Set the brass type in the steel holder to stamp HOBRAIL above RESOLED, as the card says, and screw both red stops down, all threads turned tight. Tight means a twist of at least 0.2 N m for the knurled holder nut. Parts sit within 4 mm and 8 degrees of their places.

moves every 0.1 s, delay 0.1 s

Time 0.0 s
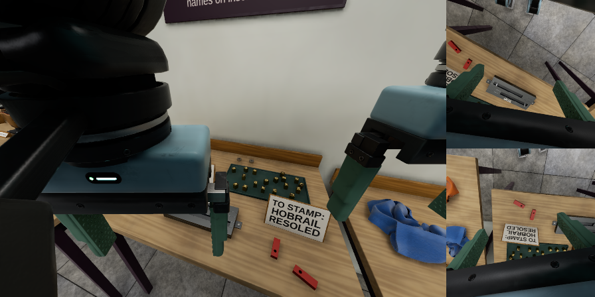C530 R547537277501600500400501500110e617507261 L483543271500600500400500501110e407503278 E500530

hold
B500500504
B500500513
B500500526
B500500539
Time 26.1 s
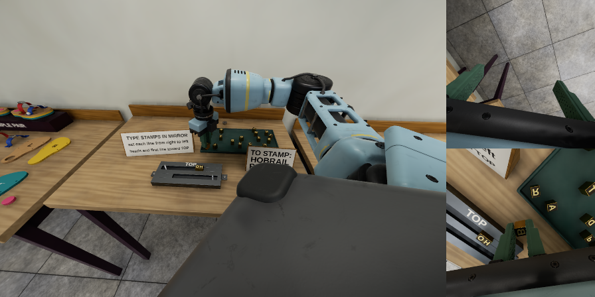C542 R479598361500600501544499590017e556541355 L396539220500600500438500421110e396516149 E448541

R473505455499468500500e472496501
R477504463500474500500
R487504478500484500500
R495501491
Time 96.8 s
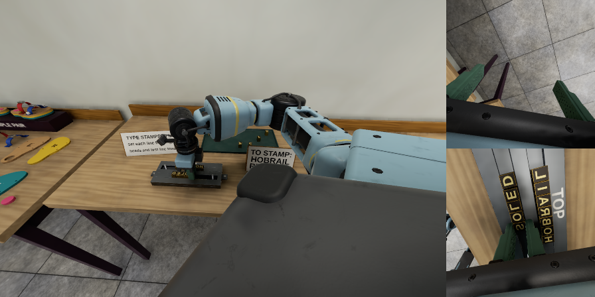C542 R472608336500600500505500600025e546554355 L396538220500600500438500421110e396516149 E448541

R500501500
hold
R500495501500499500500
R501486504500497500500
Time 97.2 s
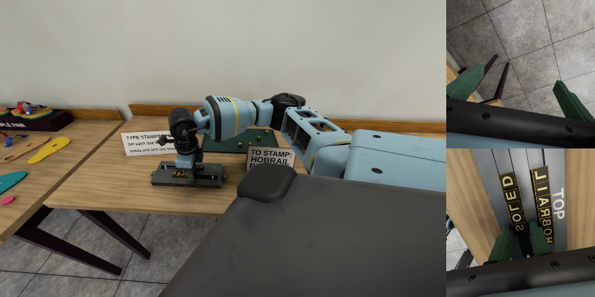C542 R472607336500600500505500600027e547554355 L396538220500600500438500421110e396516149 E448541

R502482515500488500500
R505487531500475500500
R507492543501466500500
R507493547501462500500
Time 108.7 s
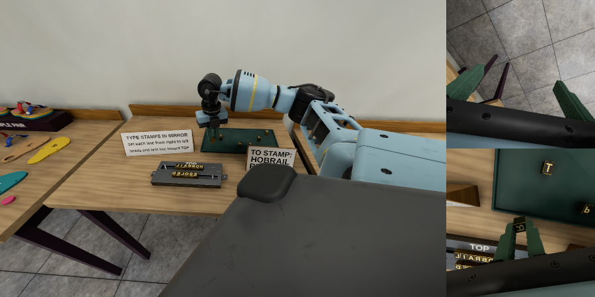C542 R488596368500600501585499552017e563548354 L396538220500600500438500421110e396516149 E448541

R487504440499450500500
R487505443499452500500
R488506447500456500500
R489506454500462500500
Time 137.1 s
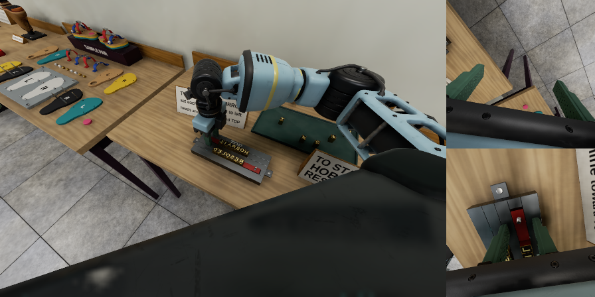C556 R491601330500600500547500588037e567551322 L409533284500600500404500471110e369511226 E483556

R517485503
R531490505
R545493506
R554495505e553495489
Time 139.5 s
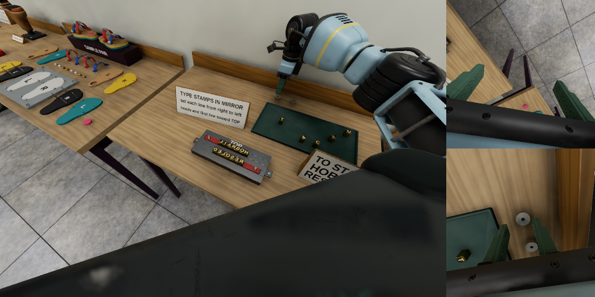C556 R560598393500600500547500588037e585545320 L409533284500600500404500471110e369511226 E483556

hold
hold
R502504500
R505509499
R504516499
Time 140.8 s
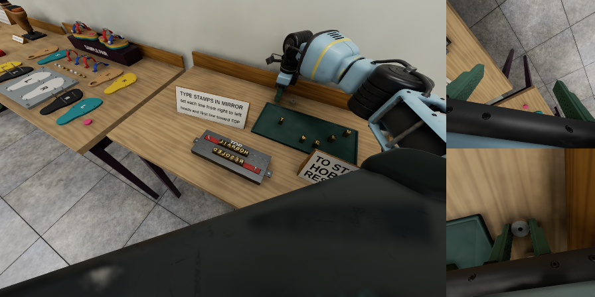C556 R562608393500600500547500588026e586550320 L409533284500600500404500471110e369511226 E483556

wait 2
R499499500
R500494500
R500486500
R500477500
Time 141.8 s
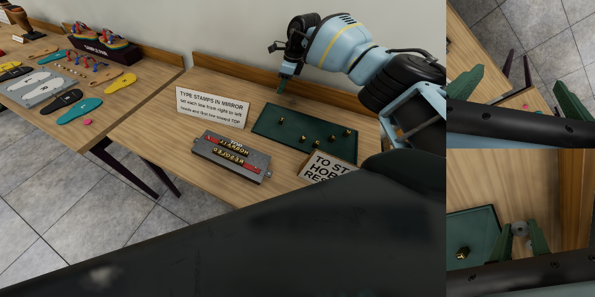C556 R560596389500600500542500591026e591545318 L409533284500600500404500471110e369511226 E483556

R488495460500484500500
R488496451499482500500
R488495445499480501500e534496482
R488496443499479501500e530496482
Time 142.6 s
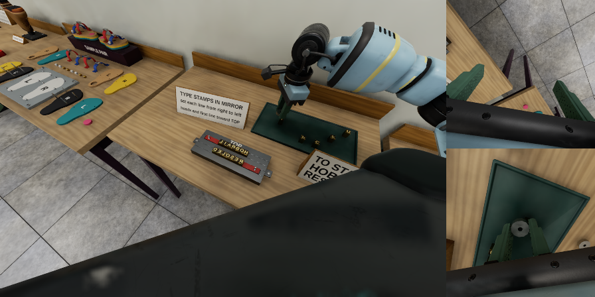C556 R549593346500600501484499599026e614544306 L409534284500600500404500471110e369511226 E483556

R468499467499478500500
R460501476499478500500
R454502483500479500500
R448503490500479501500e459501523
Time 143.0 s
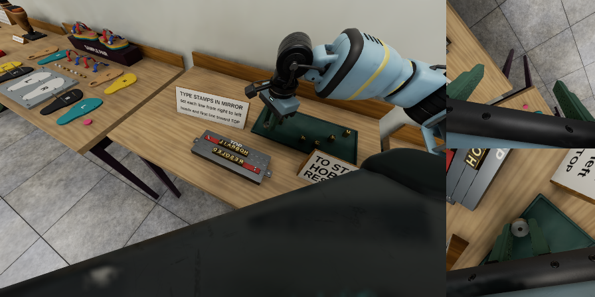C556 R532593334501600500453500588026e605546312 L409534284500600500404500471110e369511226 E483556

R444504496500479501500e453500523
R442504499500479500500e448502521
R441504500500479500500e445502517
R443504499501479501500
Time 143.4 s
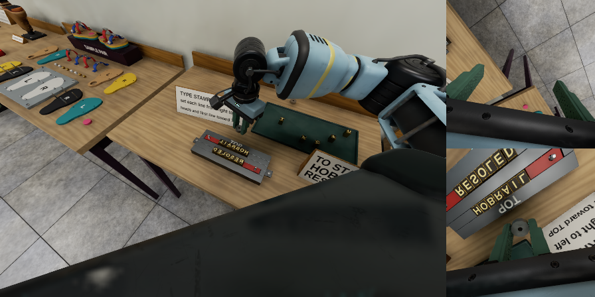C556 R507595333501600499427501569026e582546321 L409533284500600500404500471110e369511226 E483556

R447504496501479501500
R459505495500483500500
R473505497500489500500
R486504499500495501500
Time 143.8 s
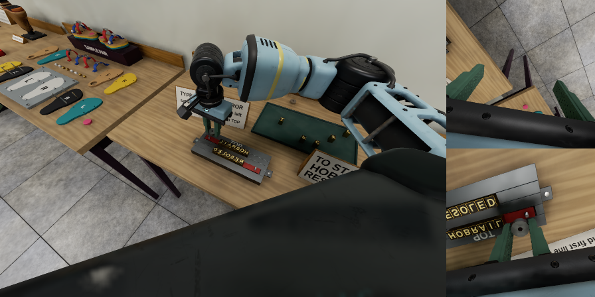C556 R489597332501600500412501548026e565547323 L409534284500600500404500471110e369511226 E483556

R496503499
hold
hold
hold
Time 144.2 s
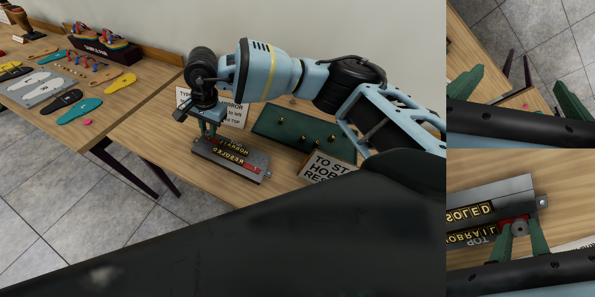C556 R488598331500600500412500548026e564548323 L409533284500600500404500471110e369511226 E483556

R500500501
hold
R501500502
R501500502
R501502502
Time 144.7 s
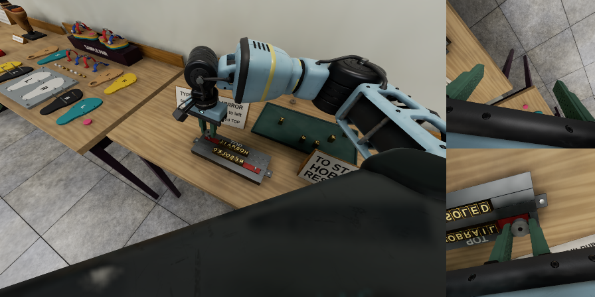C556 R488598332500600500412500548026e564548323 L409533284500600500404500471110e369511226 E483556

R500504501
R500506500
R500507499
R500507500
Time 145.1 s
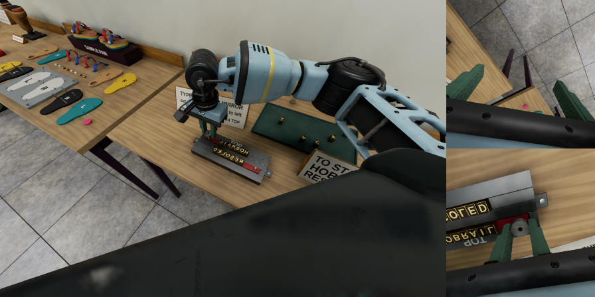C556 R488600332500600500412500548026e564549323 L409533284500600500404500471110e369511226 E483556

R500506500
R500504500
hold
hold
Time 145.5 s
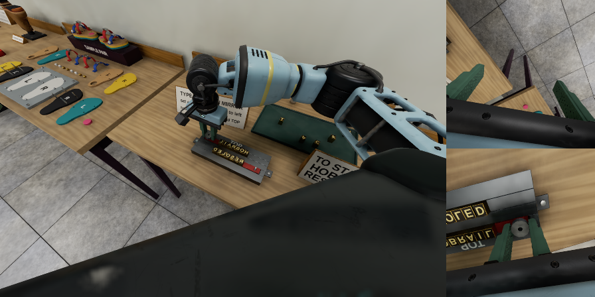C556 R488602332500600500412500548026e564550323 L409533284500600500404500471110e369511226 E483556

R500502500
R500503500500503500500
R500503501500522500500
R500503501500542500500
R500503501500552500500
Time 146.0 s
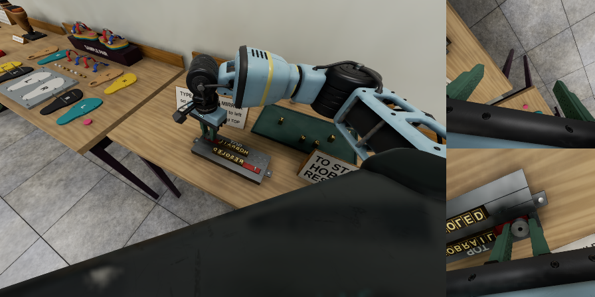C556 R488602333500600500431500572026e564550323 L409533284500600500404500471110e369511226 E483556

R499503501500554500500
R499503501499553500500
R499502502499554500500e500502500
R498502502500554500500
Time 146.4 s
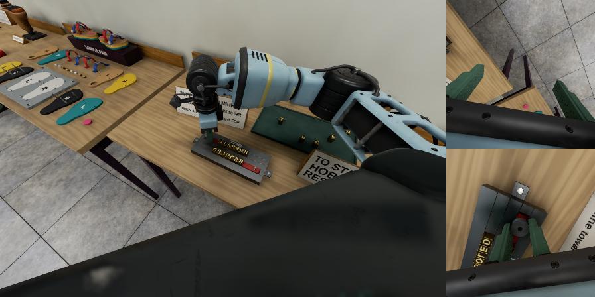C556 R488602332500600499504501600026e564552323 L409533284500600500404500471110e369511226 E483556

R498502503501554500500
R498502503500554501500
R499502504500554501500
R499502504500555500500
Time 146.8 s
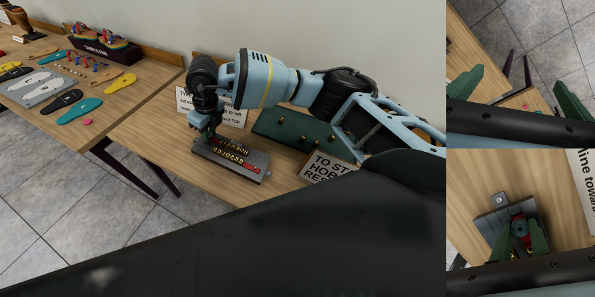C556 R488602332500600499574500567025e564554322 L409533284500600500404500471110e369511226 E483556

R499502505500555500500
R500502505501555500500
R500502505501554500500
R501502505500554500500
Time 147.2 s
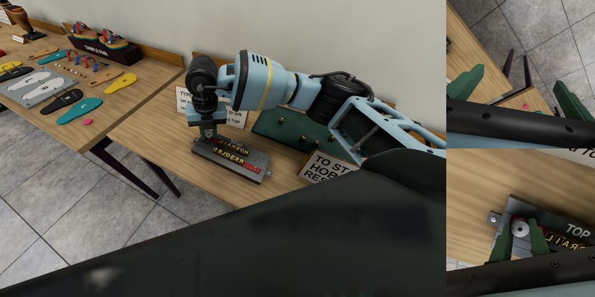C556 R488602332500600499600500493025e563556322 L409533284500600500404500471110e369511226 E483556

R501502505500554500500
R502502505500554500500e501502499
R502502505500555500500
R503502505500555499500
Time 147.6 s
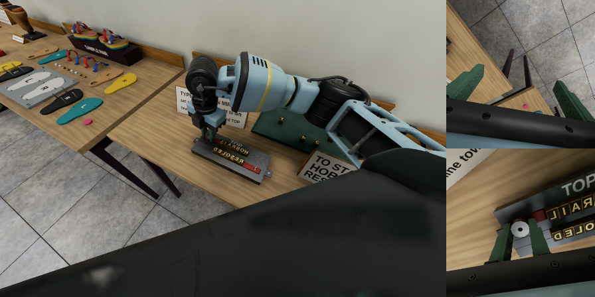C556 R487602332499600499565500424025e563558322 L409534284500600500404500471110e369511226 E483556

R503502504500551499500
R503502504500532499500
R503502504500512499500
hold
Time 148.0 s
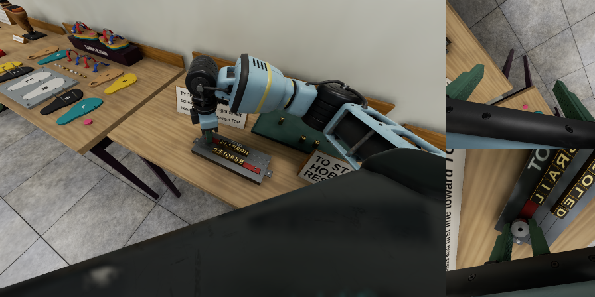C556 R487602332499600499522500403025e563560321 L409534284500600500404500471110e369511226 E483556

hold
R504502503501501499510
hold
hold
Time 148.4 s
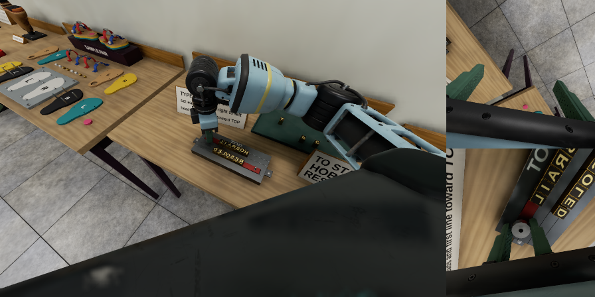C556 R488603332500600500521500402035e563560321 L409534284500600500404500471110e369511226 E483556

hold
R499499500500496500500
R499499500500477500500
R500500500500456500500
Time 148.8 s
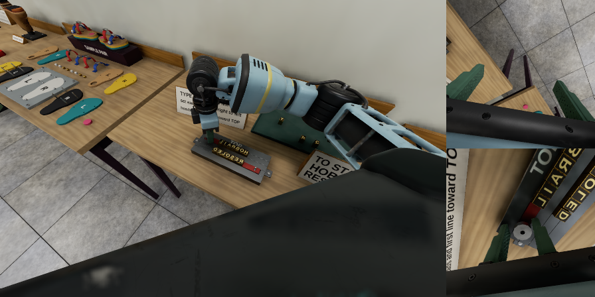C556 R488602333500600500535500406035e563560321 L409534284500600500404500471110e369511226 E483556

R500500500501447500500
R500500500501446500500
R500500500501444500500
R500500500500445500500
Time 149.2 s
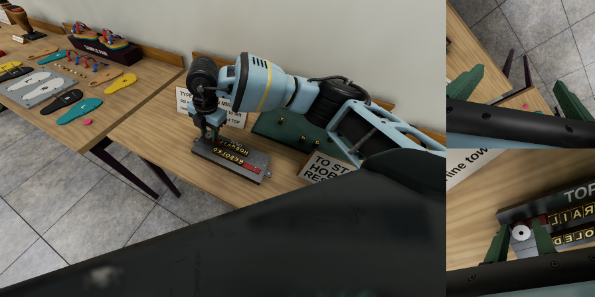C556 R488603333500600500592500462035e563557322 L409534284500600500404500471110e369511226 E483556

R500500500500445500500
R500500500501445500500
R500500500501445500500
R500500500501446500500
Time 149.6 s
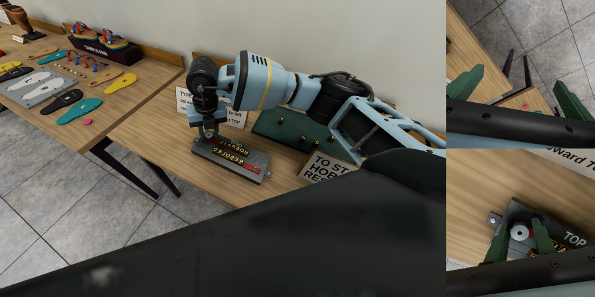C556 R488603333500600500591500542035e563555322 L409534284500600500404500471110e369511226 E483556

R500500500500445500500
R500500500500445500500
R500500500501445500500
R500500500501445500500
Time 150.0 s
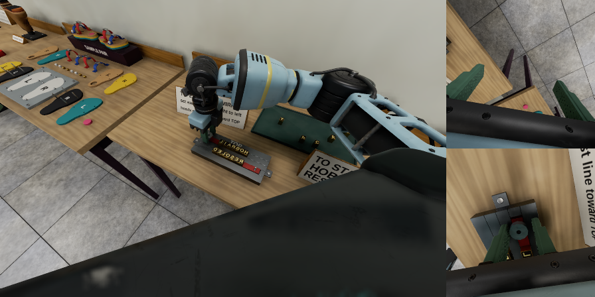C556 R488603333500600500530500595035e564553322 L409534284500600500404500471110e369511226 E483556

R500500500500445500500
R500500500500445500500
R500500500501445500500
R500500500501445500500
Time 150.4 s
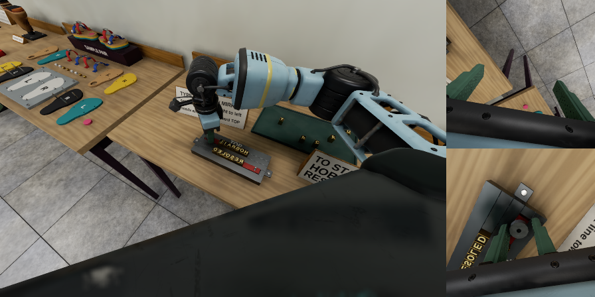C556 R488603332500600500450500587035e564551322 L409534284500600500404500471110e369511226 E483556

R500500500500445500500
R500500500500446500500
R500500500500445500500
R500500500501445500500
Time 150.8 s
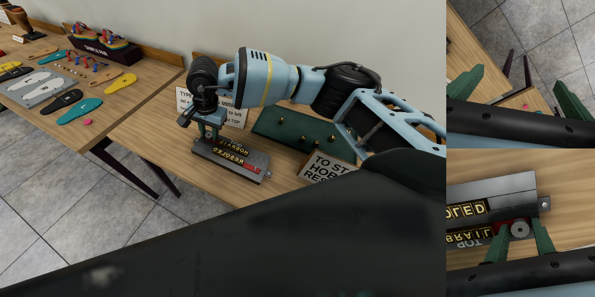C556 R488603333500600500402500522035e564550323 L409534284500600500404500471110e369511226 E483556

R500500500501445500500
R500500500501446500500
R500500500500445500500
R500500500500448500500
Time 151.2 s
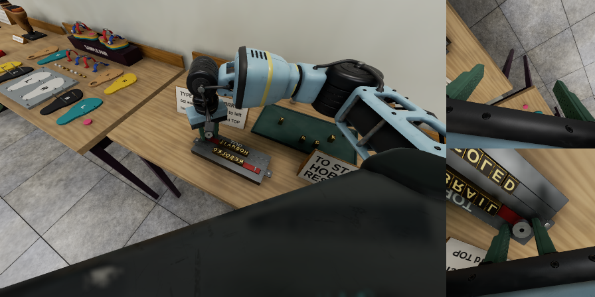C556 R488603333500600500418500443035e564549323 L409534284500600500404500471110e369511226 E483556

R498499499500468500500
R498498498
R498498498
R499499499500500500500
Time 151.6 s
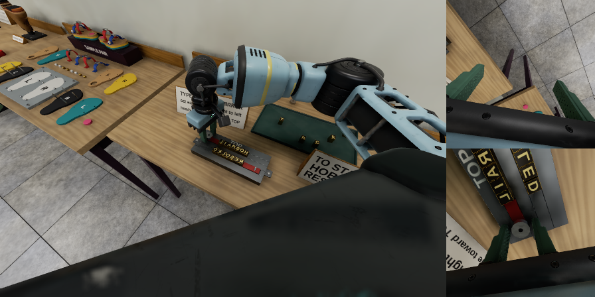C556 R487602332500600500437500422035e564548323 L409534284500600500404500471110e369511226 E483556

hold
R501500500500500500465
hold
hold
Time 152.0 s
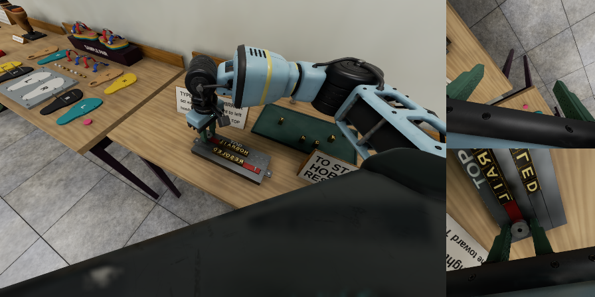C556 R487602332500600500438500422026e564548323 L409534284500600500404500471110e369511226 E483556

hold
R499500499500504500500
R499500499500523500500e500498500
R499500499500544500500
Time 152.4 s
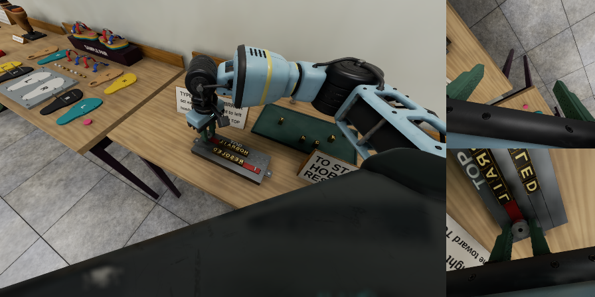C556 R487602332500600500427500432026e563548323 L409534284500600500404500471110e369511226 E483556

R499500499499554500500
R499500499499555500500
R499500499499556500500
R499500499499556501500
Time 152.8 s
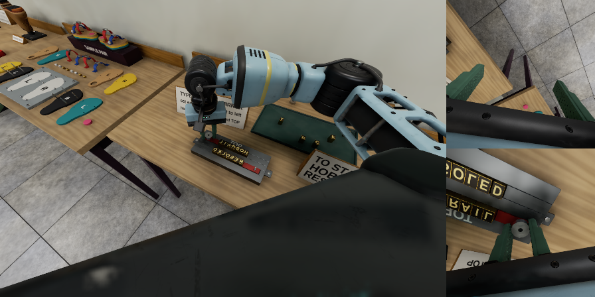C556 R487602332501600500400501507026e563549323 L409534284500600500404500471110e369511226 E483556

R499500499500556501500
R499500499500556501500e500501500
R498500499499556501500
R498500499499556501500
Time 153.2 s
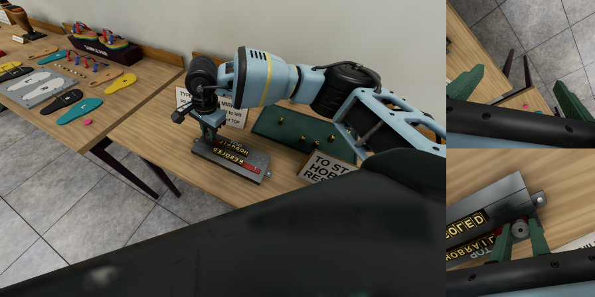C556 R488602332500600500437500578026e563550323 L409534284500600500404500471110e369511226 E483556

R498500500499556501500
R499500500499556500500
R499500500500556500500
R499500500500556500500
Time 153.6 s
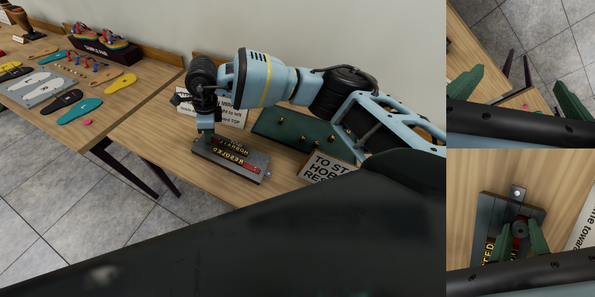C556 R487602332500600500516500599025e563552322 L409534284500600500404500471110e369511226 E483556

R499500500499556501500e500502500
R499500500499556501500
R499500500499556500500
R499500500499556500500
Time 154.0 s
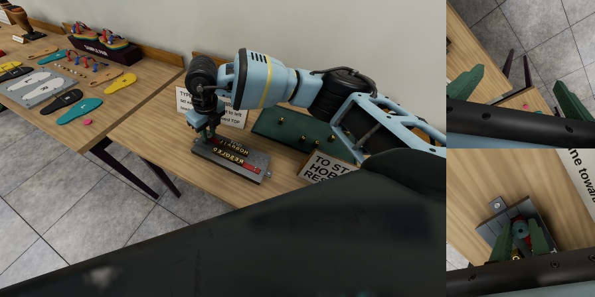C556 R487602332500600500584500554025e563554322 L409534284500600500404500471110e369511226 E483556

R499500500499556501500
R499500500499555501500
R499500500499555501500
R499500500499556500500
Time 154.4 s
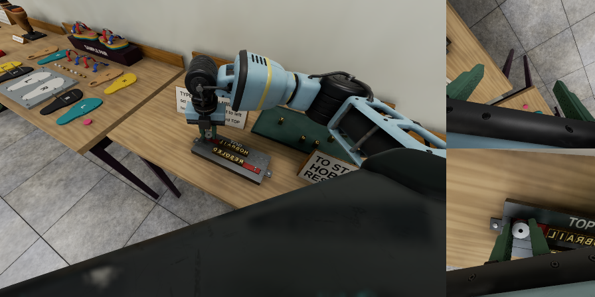C556 R487602332500600500596500473025e563556322 L409533284500600500404500471110e369511226 E483556

R499500500500555500500
R499500500500555501500e500502500
R499500500499555501500
R499500500499551500500
